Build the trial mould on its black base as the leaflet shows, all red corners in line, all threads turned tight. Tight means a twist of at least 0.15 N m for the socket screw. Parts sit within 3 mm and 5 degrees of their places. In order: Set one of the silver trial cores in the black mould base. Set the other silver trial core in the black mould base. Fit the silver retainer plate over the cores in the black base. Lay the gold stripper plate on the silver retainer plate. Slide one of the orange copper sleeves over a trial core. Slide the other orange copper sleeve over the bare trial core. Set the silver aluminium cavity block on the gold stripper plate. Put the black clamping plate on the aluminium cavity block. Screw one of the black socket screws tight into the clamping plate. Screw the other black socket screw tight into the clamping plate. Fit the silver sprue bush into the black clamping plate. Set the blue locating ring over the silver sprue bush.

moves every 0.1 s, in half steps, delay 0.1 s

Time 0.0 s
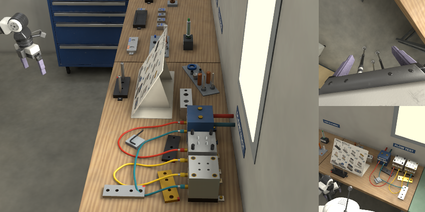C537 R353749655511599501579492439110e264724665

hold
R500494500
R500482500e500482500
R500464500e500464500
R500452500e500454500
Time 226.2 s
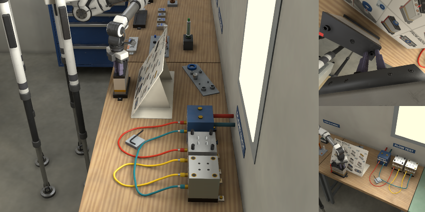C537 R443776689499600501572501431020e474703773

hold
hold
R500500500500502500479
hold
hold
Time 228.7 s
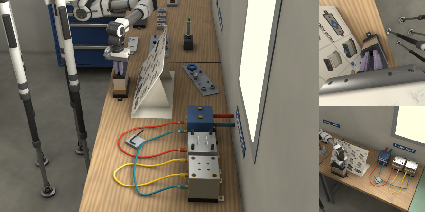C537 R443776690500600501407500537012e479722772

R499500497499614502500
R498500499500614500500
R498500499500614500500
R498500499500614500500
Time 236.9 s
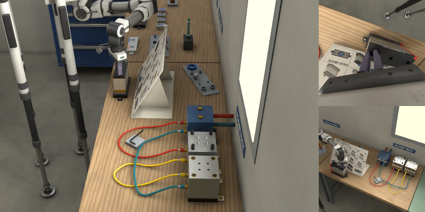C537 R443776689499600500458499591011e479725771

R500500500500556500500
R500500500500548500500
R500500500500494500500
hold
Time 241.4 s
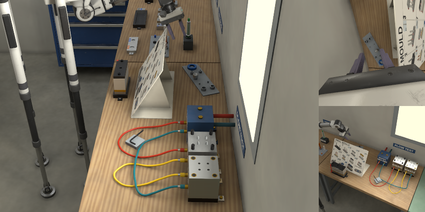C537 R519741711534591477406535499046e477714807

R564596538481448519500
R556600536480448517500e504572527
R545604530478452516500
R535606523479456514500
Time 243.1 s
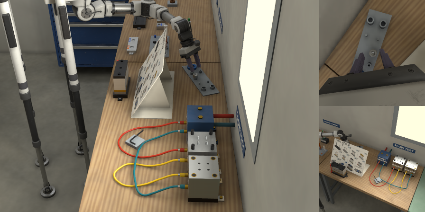C537 R540793723531591472433500426046e477748817

R500512500
R500524500
R500530500
R500528500
R500526500
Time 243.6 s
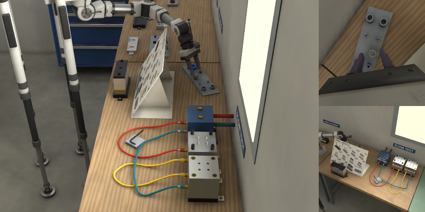C537 R540797723531591472433500426046e477750817

R500522500
R500518500
R500516500
R500510500
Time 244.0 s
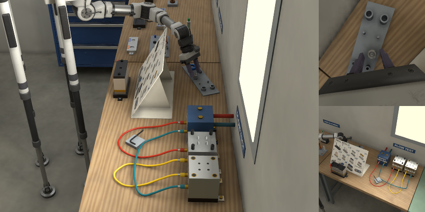C537 R539802723531591472433500426046e476752817

hold
hold
hold
Re504480502
Re507452504
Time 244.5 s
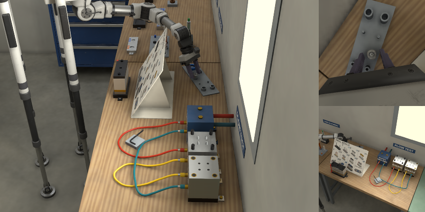C537 R539803723531591472433500426046e476753817

R500500500e506436505
Re505438498
R500500500e505438496
hold
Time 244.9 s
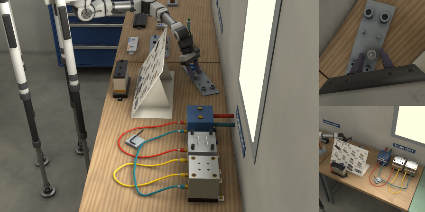C537 R539803723531591472433500426046e477742818

R499502502499500502500
hold
hold
hold
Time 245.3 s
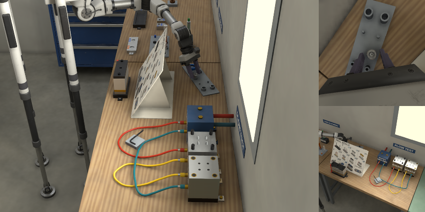C537 R539803723530591472433499426046e478737817

R500500500500500500460
R500500500500500500460
R500500500500500500460
hold
R500500500500500500461
hold
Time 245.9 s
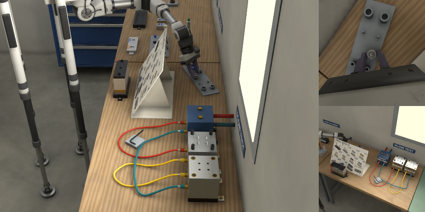C537 R539803723530591472433499426027e478737817

hold
hold
R500494500
R500482500
R501466498e498464499
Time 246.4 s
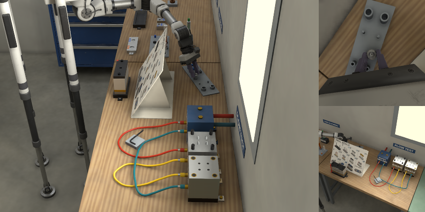C537 R539802723530591472433499426027e478737817

R500452500e500458500
R498436499500502500500
R496414498500504500500
R488402496502506501500
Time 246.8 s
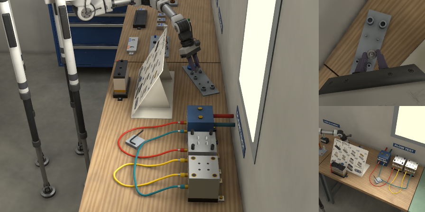C537 R539791723530591471433499426027e477730818

R482388495500508500500
R472384492500510500500
R464384490502510501500
R454388485502512501500
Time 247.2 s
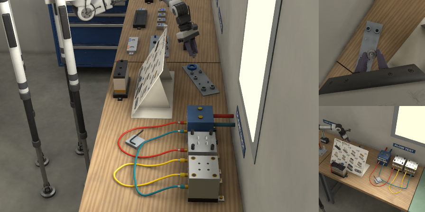C537 R535767722528591470428499430027e476719818

R444394482500514500500
R434402479500514500500
R422412477499514502500
R410422473501514503500e492478494
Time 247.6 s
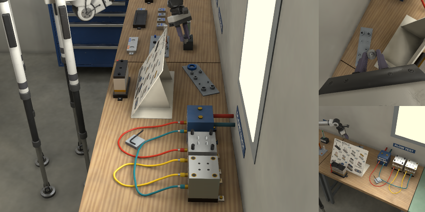C537 R522745718525591468422500438027e473708818

R404434472502514501500e498494490
R399450469500516500500e498492490
R390472469500516500500e496484495
R383500473499514502500e496490498
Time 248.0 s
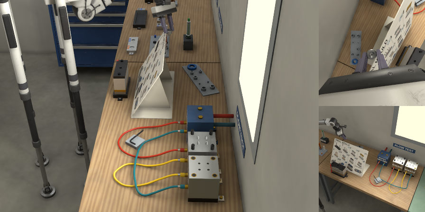C537 R502732712521591465415500447027e471704817

R386526476499514502500
R392546482499514502500
R395560485500514500500
R397570489498514499500
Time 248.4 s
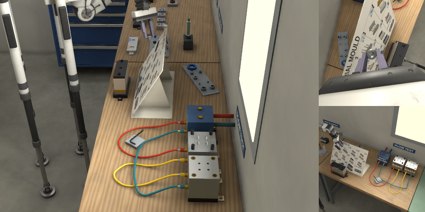C537 R478739707518591463410499455027e471703817

R401574491497514501500
R408574495499512502500
R414572496499512502500e513518480
R426564495500510500500e514516478
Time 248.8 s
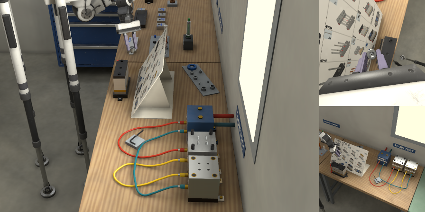C537 R458754705515591461407500464027e472705815

R441552496500506500500
R458540498500504500500
R470528500
R481518501499502502500
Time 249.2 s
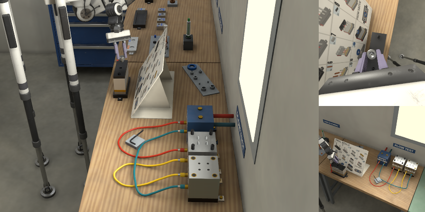C537 R446764704513591460405500468027e474707811

R489510499
R496506500500502500500
hold
hold
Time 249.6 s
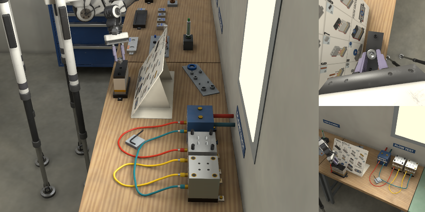C537 R444767704512591460405499469027e475708809

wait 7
R500508500
R500516500
R500520500
R500518500
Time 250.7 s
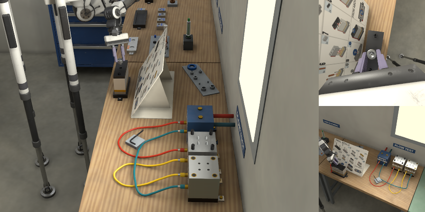C537 R444768704512591460405499469027e475709809

R500516500
R500512500
R500510500
R502510501
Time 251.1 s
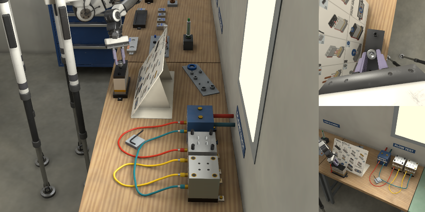C537 R444772704512591460405499469027e476710809

R502512501
R500512500
R500512500
R500512500
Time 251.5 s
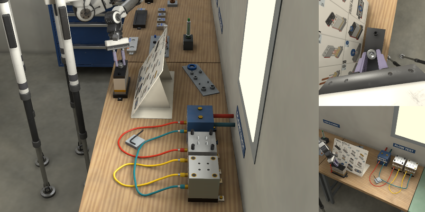C537 R444774704512591460405499469027e476711809

hold
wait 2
R500500500500500500540
R500500500500500500540
R500500500500500500540
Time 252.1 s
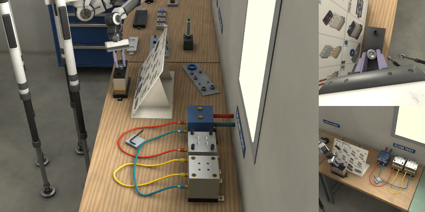C537 R444776704512591460405499469027e476712808

R500500500500500500540
R500500500500500500535
hold
hold
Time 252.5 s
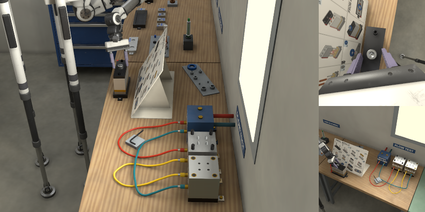C537 R444776704512591460405499469063e476712808

hold
hold
hold
R500492500
R500480500
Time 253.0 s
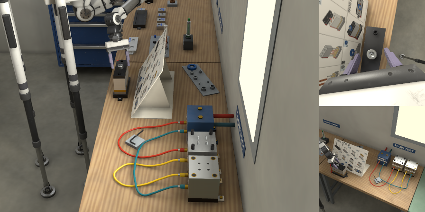C537 R444776704512591460405499469070e476712808

R509464505
R522450509
R543436518
R561426525
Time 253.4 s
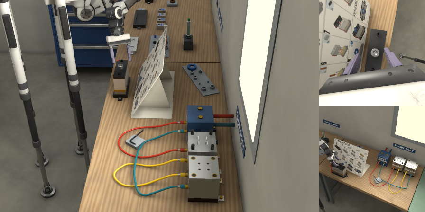C537 R447767706512591460405499469070e475709811

R577422529
R587424532
R593428533501496498500
R598432533503488499500
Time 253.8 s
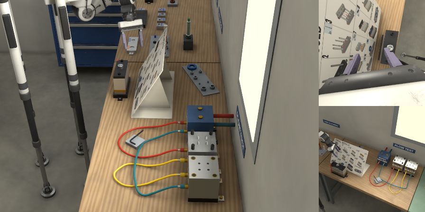C537 R464751713512591460405499469070e471708823

R602438533507478495500e485476510
R609446537515464490500e492470494
R614456542516454486500e499478484
R616468545511448488500e508502484
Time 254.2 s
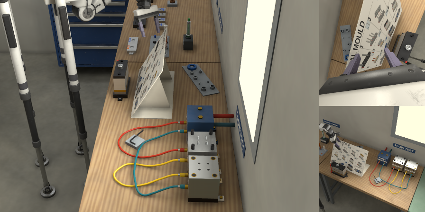C537 R486738721523592469413506452070e468704826

R618484551502446492500e508516497
R616500554494448499500e502520513
R610516558486450504500
R601534562486454506500
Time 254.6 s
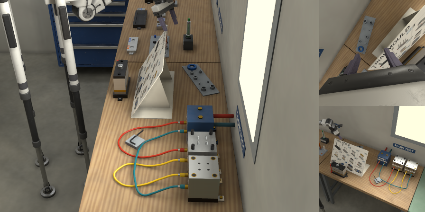C537 R510736732534592481436508423070e469706826

R590554561487458502500
R579574557491466500500
R565590548495478497500
R551604540499490497500
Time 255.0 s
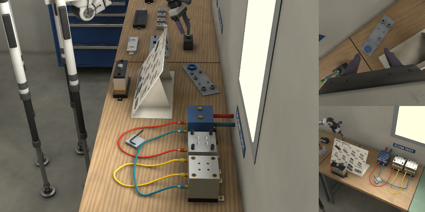C537 R528749744537591483460499408070e468713832

R536614530
R525618522500500500500
R519616515
R513612509e500562509
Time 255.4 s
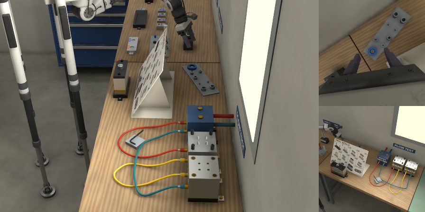C537 R536773750538591484462499407070e468725837

R506600505e502558505
R503580504
R502556501
R499544502
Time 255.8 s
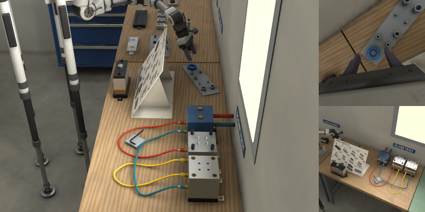C537 R537792751538591484462499407070e468736838

R500526500
R500514500
R500506500
hold
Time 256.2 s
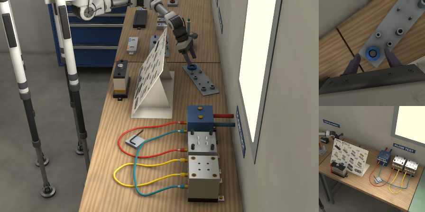C537 R537797751538591484462499407070e468740838

hold
hold
R500500500
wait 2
R500510500
R499520502
R499526502
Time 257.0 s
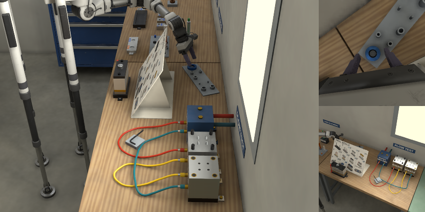C537 R537799751538591484462500407070e468741838

R500526500
R500524500
R500520500
R500516500
